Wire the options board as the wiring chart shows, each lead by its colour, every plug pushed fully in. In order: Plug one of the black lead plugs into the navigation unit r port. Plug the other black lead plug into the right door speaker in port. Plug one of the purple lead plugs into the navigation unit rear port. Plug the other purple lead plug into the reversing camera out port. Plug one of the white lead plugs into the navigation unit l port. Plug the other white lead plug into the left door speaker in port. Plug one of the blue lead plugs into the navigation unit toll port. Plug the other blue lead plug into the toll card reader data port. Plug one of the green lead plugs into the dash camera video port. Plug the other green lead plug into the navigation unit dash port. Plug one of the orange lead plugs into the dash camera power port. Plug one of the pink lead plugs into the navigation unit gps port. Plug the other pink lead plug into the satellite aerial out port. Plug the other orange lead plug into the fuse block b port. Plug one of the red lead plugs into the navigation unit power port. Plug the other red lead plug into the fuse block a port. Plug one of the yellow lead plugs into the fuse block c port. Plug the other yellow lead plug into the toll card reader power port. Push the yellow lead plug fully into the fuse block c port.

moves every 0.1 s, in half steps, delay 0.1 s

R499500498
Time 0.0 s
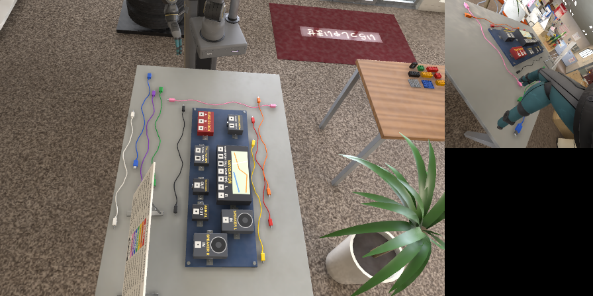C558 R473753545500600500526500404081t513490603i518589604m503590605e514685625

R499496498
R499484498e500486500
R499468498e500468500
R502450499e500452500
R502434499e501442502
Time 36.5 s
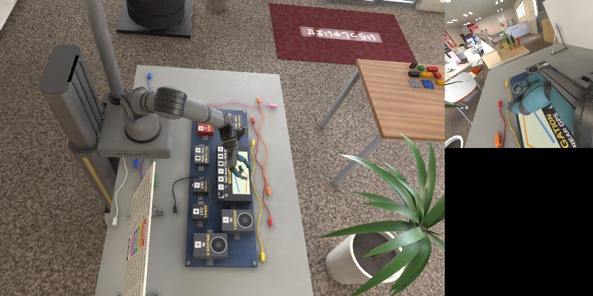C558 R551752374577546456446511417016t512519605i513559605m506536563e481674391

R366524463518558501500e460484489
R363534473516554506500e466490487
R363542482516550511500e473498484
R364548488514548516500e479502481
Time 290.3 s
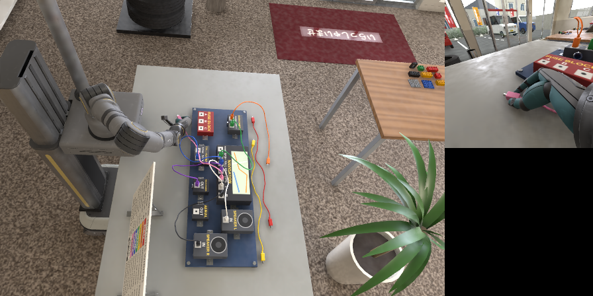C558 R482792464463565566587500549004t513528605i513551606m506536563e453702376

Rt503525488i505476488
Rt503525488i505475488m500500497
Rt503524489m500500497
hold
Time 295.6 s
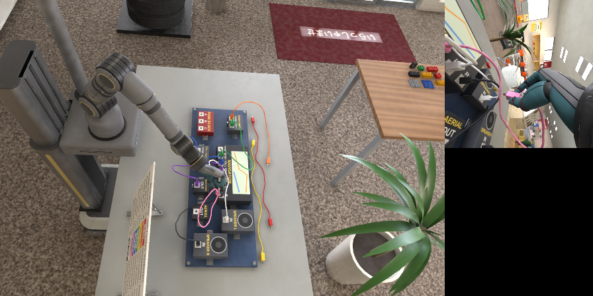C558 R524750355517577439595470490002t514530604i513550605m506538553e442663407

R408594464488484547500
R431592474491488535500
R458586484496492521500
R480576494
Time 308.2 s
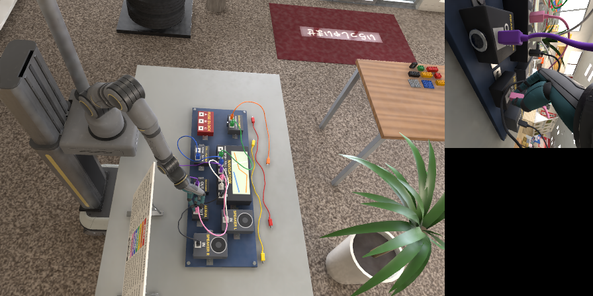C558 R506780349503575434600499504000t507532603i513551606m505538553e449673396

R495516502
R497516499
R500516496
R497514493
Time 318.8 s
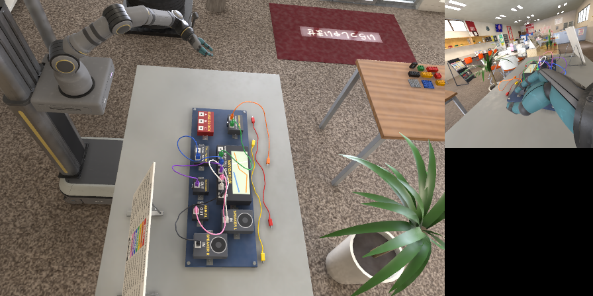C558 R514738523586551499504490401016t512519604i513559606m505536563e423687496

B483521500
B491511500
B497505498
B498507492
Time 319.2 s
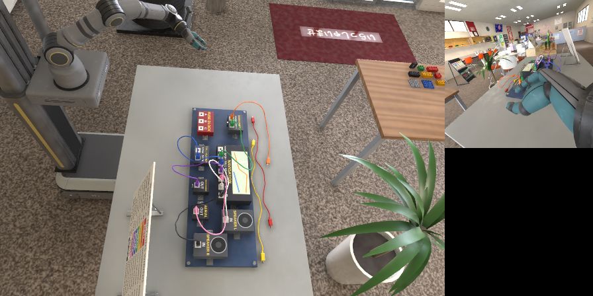C558 R506738532586551498504490401016t512519604i513559606m505536563e415686505

B497515482
B495524472
B494532463
B493539454
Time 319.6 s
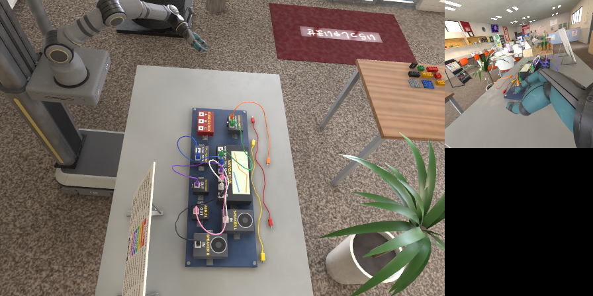C558 R507738529586551494498490400016t512519604i513559606m505536563e415687508

B492546446
B491553438
B490559432
B489564426
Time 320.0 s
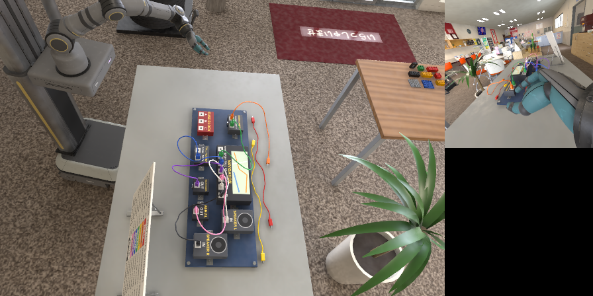C558 R509738523584551480483490402016t512519604i513559606m505536563e415687516

B489568421
B489572417
B489574414
B489576412
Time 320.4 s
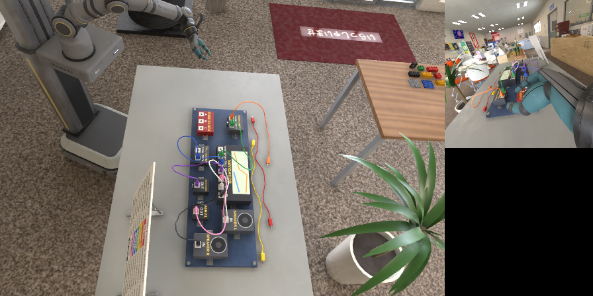C558 R510738514577551462462490408016t512519604i513559606m505536563e416687527

B489576411
B489576412
B489575413
B489573416
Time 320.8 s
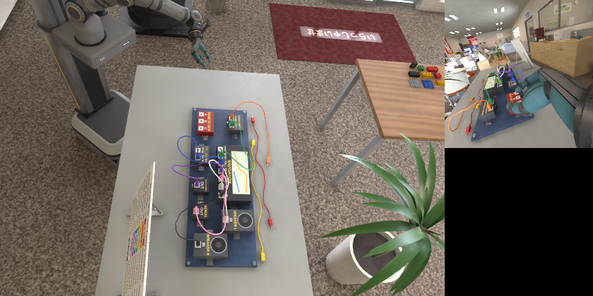C558 R509738504566551444440490420016t512519604i513559606m505536563e421687540

B489570419
B489566424
B490561429
B491555436
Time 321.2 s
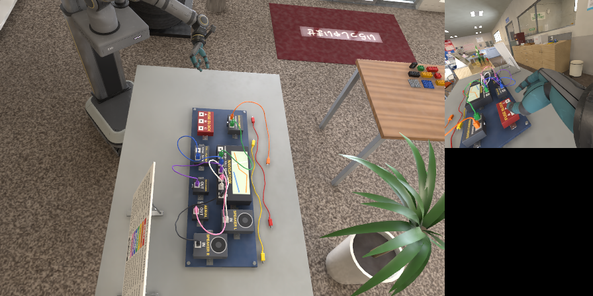C558 R506738496552551431424490436016t512519604i513559606m505536563e429687550

B492549443
B492542451
B493535459
B494527468
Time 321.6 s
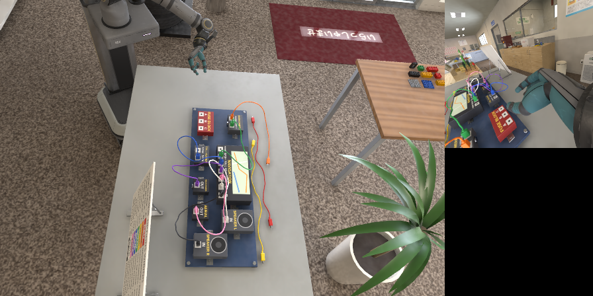C558 R503738490540551424415490448016t512519604i513559606m505536563e435687556

B496519477
B498511487
B500506494
B501509494
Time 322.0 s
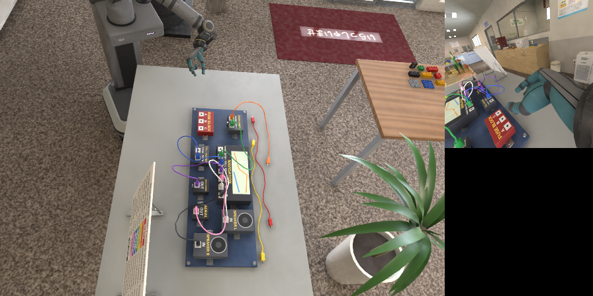C558 R501738488536551422412490453016t512519604i513559606m505536563e438686558

B502518488
B503530480
B504540472
B506549466
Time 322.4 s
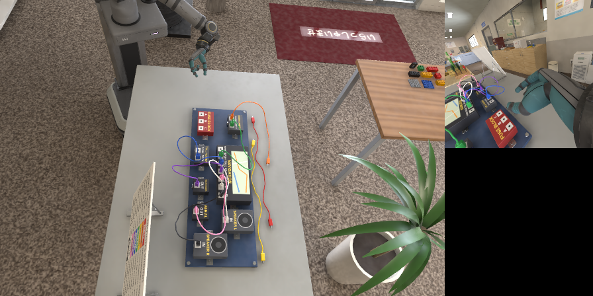C558 R504738486533551421410490457016t512519604i513559606m505536563e443687559

B507557461
B508563456
B509568452
B510571450
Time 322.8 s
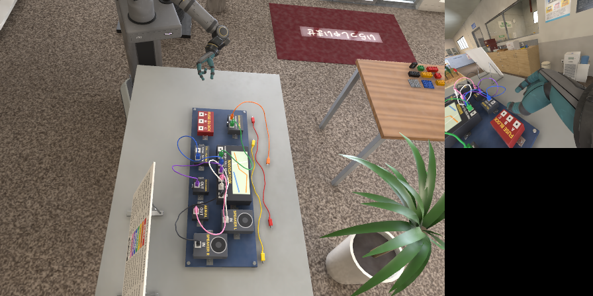C558 R510738482525551418407490465016t512519604i513559606m505536563e458687561

B510573449
B510573450
B510571451
B509567454
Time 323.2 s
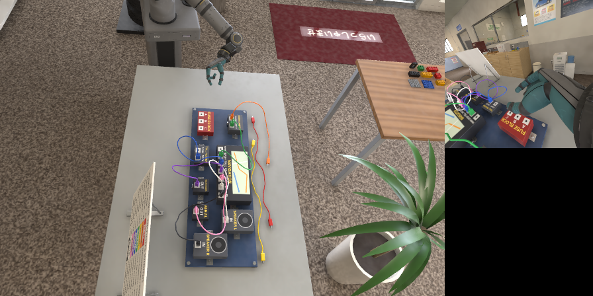C558 R520738474512551415402490481016t512519604i513559606m505536563e478687560

B508561457
B507554462
B506545468
B504536475
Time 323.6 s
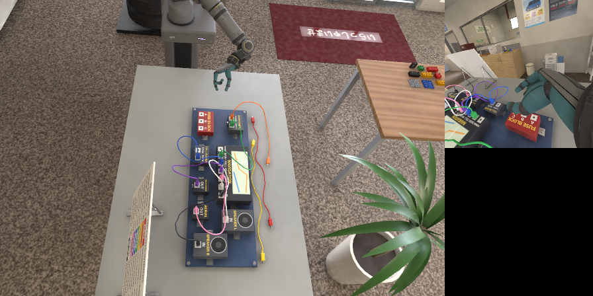C558 R526738468503551414401490491016t512519604i513559606m505536563e495687557

B503526482
B502515489
B503508496
B508512499
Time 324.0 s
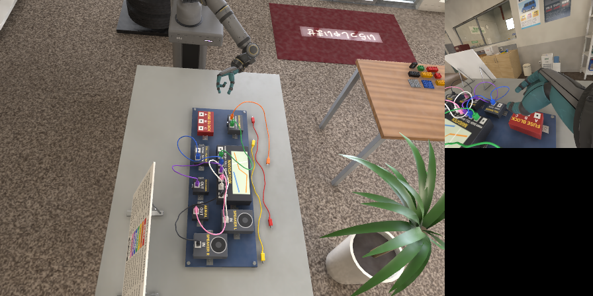C558 R529738464498551414401490497016t512519604i513559606m505536563e503686555

B518524500
B527536500
B532543500
B532543499
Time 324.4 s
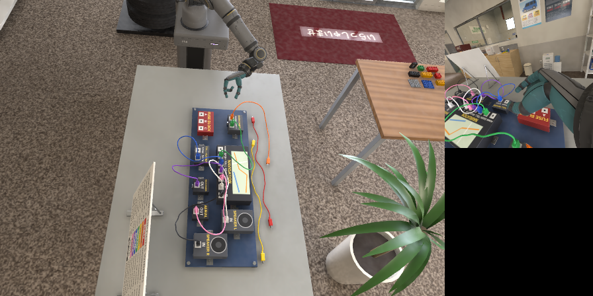C558 R539738457498551414401490497016t512519604i513559606m505536563e512687549

B528537499
B519526499
B510513500
B508506500
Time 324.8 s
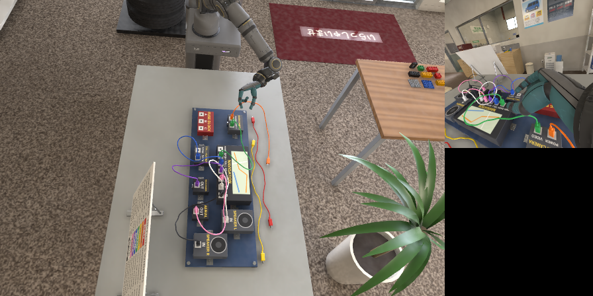C558 R552739446497551414401490497016t512519604i513559606m505536563e526687538

B517507500
B530512499
B542517500
B551522500
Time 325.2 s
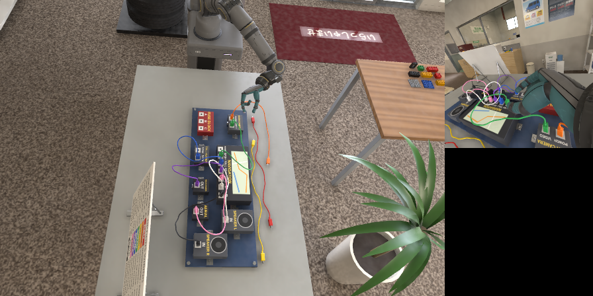C558 R555738438498551414401490497016t512519604i513559606m505536563e530687531

B558525500
B561526499
B562526499
B559525500
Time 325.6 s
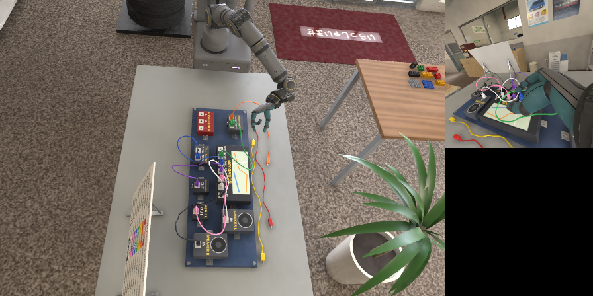C558 R565738415497551414401490497016t512519604i513559606m505536563e539687509

B554523500
B545519500
B535515500
B522509500
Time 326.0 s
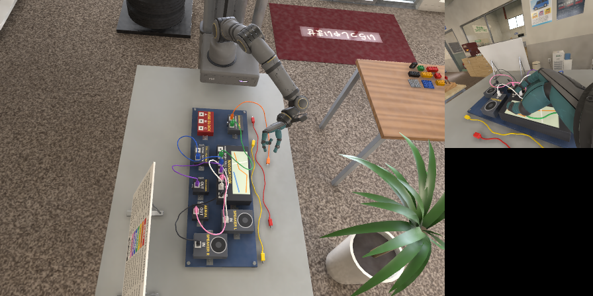C558 R574738394497551414401490497016t512519604i513559606m505536563e548687487

hold
hold
hold
hold
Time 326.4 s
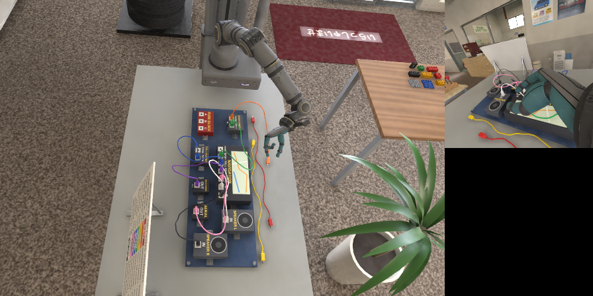C558 R575738391497551414401490497016t512519604i513559606m505536563e550686482

hold
hold
R500502504
R506520524505498502500
R514544546511498504500
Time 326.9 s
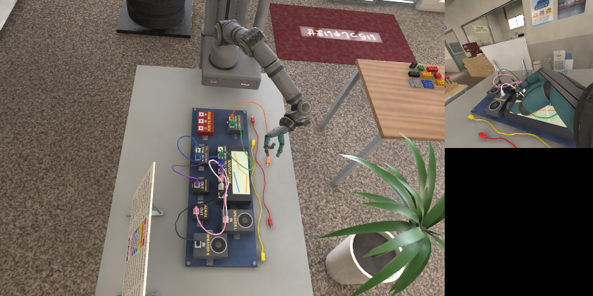C558 R575738391497551414401490497016t512519604i513559606m505536563e550687482

R523570573516498506500
R529588590519500503500
R532598602518504501500
R534602607514510496500
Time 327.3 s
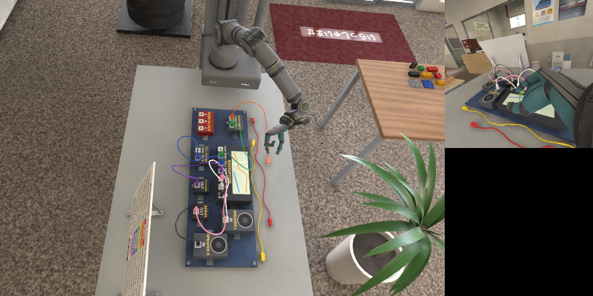C558 R578746399497556417401488496016t512519604i513559606m505536563e552687482

R535604609508516492500
R537606608503522488500
R536606606498528486500
R533606599495532483500
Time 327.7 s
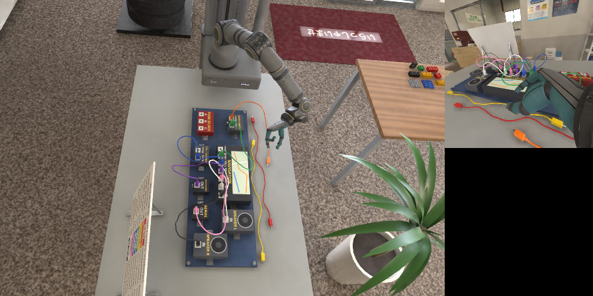C558 R584762415494561421400491501016t512519604i513559606m505536563e557691482

R525600576494528485500
R515588548
R504562524
R500536509499504498500
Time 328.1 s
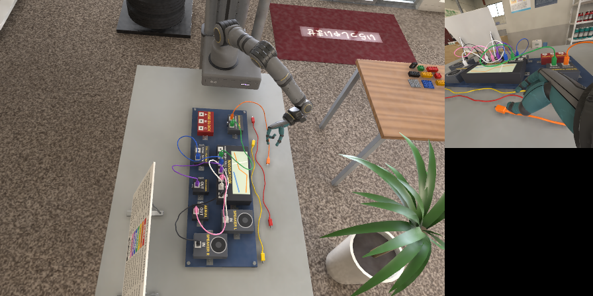C558 R588777428487559420401499515016t512519604i513559606m505536563e564702482

hold
hold
hold
hold
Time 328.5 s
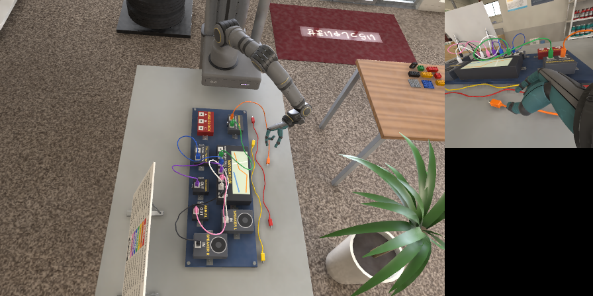C558 R588782429486559420401500517016t512519604i513559606m505536563e566705481

hold
R494512476
R491524449502502499500
R488536429
R488542422504502498500
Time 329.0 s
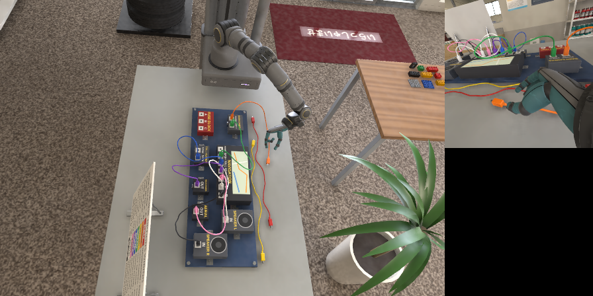C558 R588784425486559420402500518016t512519604i513559606m505536563e566707481

R489544435
R489542450
R492530471
hold
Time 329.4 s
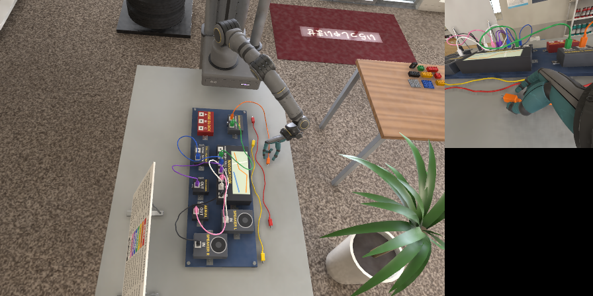C558 R586790416485560422402500519016t512519604i513559606m505536563e566716480

R498506495
Rt500502500i500496500
R499500498500500500500t500504500i500494500
hold
